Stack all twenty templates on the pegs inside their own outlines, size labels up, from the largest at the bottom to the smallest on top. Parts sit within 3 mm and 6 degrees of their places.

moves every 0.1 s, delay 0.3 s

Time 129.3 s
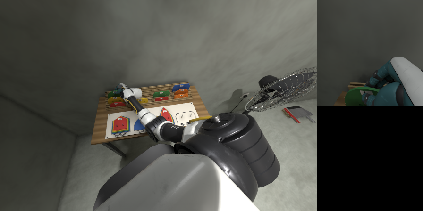C555 R417651390418557496485485598000t516539623i520553625m504552624r488550621l472551609e501616299 E463555

R524466500480501497500
R528474488480500497500
R531482478480500496500
R533490470481499496500
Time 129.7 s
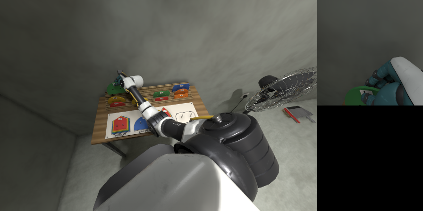C555 R424633395420558486486505599000t517539623i521553626m504551624r487549621l474550609e504614306 E463555

R534496464480499497500
R536504461480499497500
R537510460480499497500
R537516461480498497500t502537478i497474486r501497499
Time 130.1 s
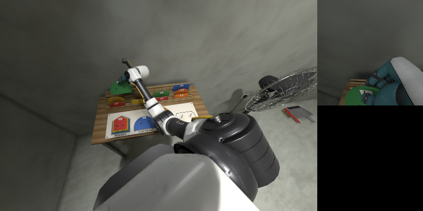C555 R434627387422556473487528595000t517539623i522553626m504551624r487549621l474550609e510616306 E463555

R535520462480498497500
R534525463480498497500
R533528466480499498500
R531531468480499498500
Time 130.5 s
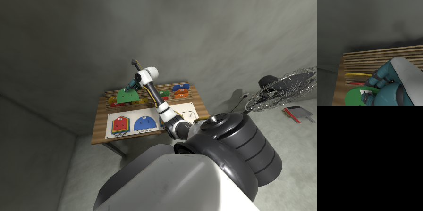C555 R449631372424550458489553584000t517539623i522554626m504551624r488550621l474550609e524622303 E463555

R529532471480499497500
R526533475480499497500
R522532478482499497500
R517530483485499498500
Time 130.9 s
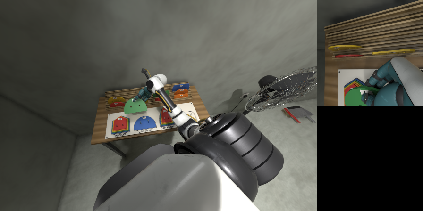C555 R464643357427538444491577563000t516539623i521554626m504551624r488550621l473550609e544624298 E463555

R512527487488499498500t501537479
R507522492492500499500
R503518495
R501512498499500500500
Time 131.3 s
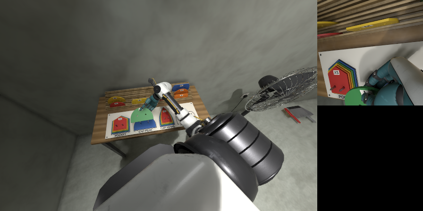C555 R472654349428527436493589545000t516539623i521554626m504551625r488550621l473550609e549624297 E463555

R500505499
hold
R499499499
hold
